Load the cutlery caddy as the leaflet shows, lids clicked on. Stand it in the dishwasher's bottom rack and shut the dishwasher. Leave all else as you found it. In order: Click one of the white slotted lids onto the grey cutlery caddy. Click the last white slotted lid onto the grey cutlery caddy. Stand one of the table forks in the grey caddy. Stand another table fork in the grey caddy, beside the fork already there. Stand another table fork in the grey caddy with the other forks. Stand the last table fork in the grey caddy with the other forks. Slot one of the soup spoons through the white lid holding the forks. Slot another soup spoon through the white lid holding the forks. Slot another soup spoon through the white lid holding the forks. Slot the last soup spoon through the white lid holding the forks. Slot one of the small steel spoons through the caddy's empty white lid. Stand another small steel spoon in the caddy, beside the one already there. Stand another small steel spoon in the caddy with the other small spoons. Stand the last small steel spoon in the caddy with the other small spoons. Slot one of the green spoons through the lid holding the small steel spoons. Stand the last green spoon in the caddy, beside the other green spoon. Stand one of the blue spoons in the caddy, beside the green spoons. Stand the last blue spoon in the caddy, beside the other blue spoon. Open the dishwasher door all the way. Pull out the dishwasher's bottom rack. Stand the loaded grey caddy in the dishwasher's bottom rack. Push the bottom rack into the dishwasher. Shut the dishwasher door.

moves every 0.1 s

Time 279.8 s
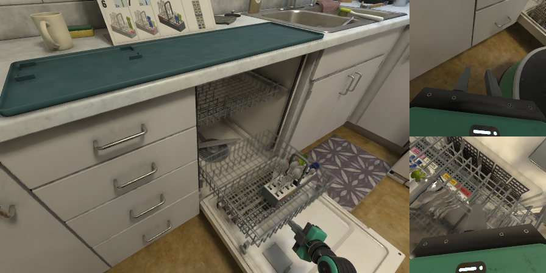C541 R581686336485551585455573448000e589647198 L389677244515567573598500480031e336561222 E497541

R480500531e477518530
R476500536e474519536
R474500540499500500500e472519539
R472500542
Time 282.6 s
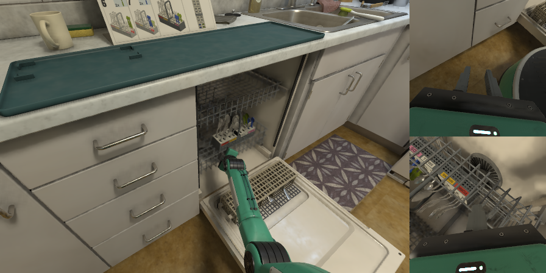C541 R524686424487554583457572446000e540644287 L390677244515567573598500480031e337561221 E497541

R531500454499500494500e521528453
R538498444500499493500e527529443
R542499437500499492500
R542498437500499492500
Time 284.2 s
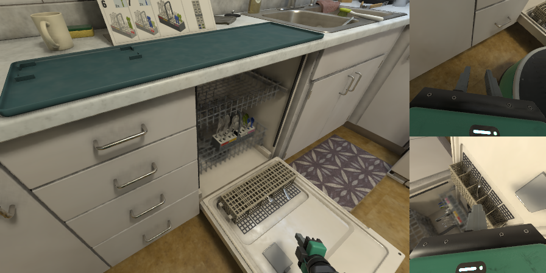C541 R591694322506554584481583447000e584643187 L389677244515567573598500480031e336561222 E497541

R541518439502503499500
R540517439502503499500
R540517439502502499500
R541517439501502498500
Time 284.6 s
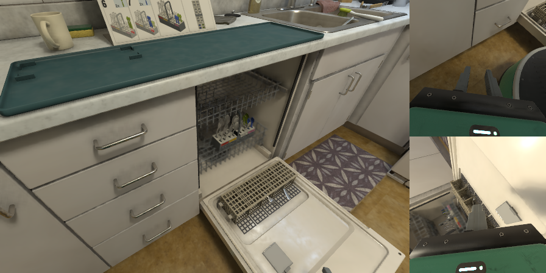C541 R608701296510552585480585450000e593626170 L389677244515567573598500480031e336561222 E497541

R540518439501502498500
R540518439502503499500
R538519444
R534522448502502500500e514486497
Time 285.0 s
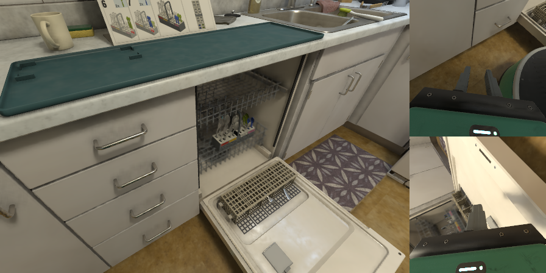C541 R625709271513550586480586453000e599614163 L389677244515567573598500480031e336561222 E497541

R526528460504502501500
R517535474506502503500
R508542490507501504500
R502547498508500505500
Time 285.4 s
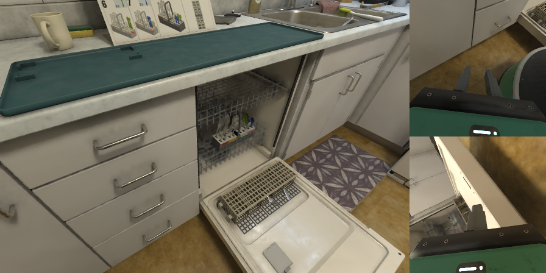C541 R633723259513543589476589461000e602620169 L389677244515567573598500480031e336561222 E497541

R498549503508500506500
R498550503508500506500
R496544506507500505500
R493537510506500505500
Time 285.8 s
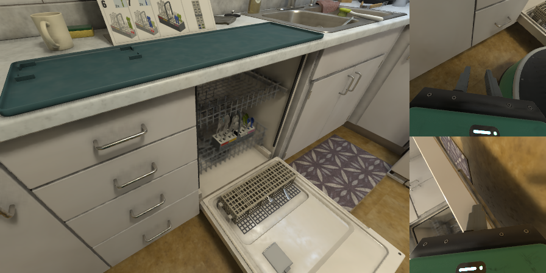C541 R632743260510532594469591472000e599639191 L389677244515567573598500480031e336561222 E497541

R488525518504500504500
R485514523502500502500
R486508521501501501500
R490505515
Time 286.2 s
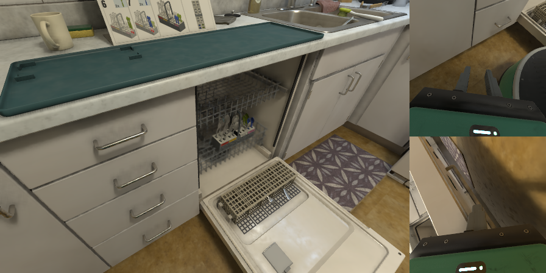C541 R626751269509527596465591477000e595648204 L389677244515567573598500480031e336561222 E497541

R495502508
hold
R499499502
hold
R500498502
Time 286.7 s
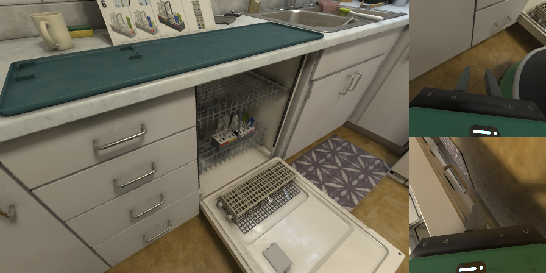C541 R625751270509528596465591477000e594648205 L389677244515567573598500480031e336561222 E497541

R501493502
R503485503
R506474505501500500500
R510463507
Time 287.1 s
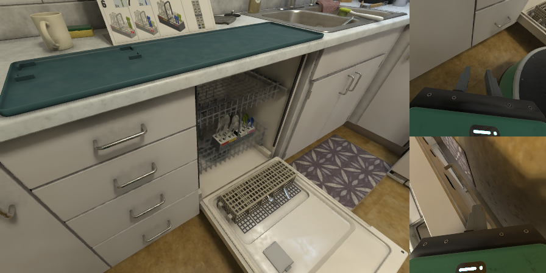C541 R626745271509527596465591477000e596644198 L389677244515567573598500480031e336561222 E497541

R513452510502500501500
R514445512
R515441514503500502500e522464467
R514438516503499502500
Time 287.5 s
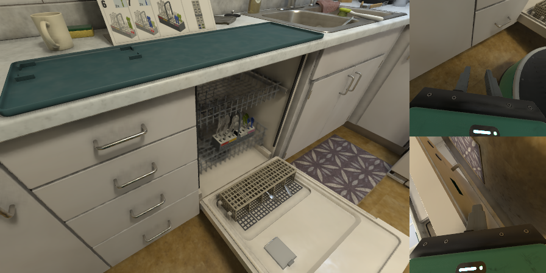C541 R631723275509525596463591480000e603631182 L389677244515567573598500480031e336561222 E497541

R513434520504499502500
R512429523505500503500
R511426526506500503500
R510428527505500503500
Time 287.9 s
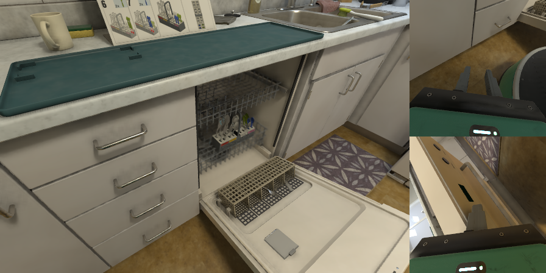C541 R635694284507519598460590485000e609617172 L389677244515567573598500480031e336561222 E497541

R508429531505500503500
R506431533505500503500e514478494
R504431536505500503500e514482498
R504432539505500503500
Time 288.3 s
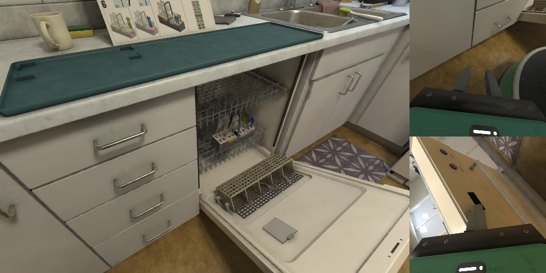C541 R637666298507514599456589491000e615608169 L389677244515567573598500480031e336561222 E497541

R502435541505500503500
R500436544505500503500
R496438545505500502500
R492440545504500502500
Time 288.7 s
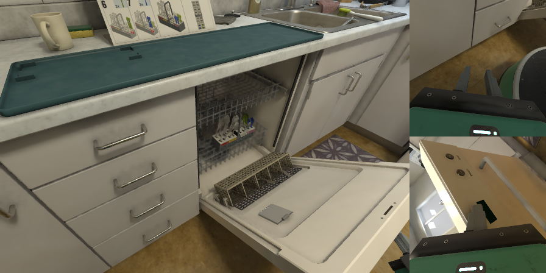C541 R636640315506507600452588496000e619608172 L389677244515567573598500480031e336561222 E497541

R487443546503500502500
R482445547503500502500
R479447548503501502500
R478449548503501502500
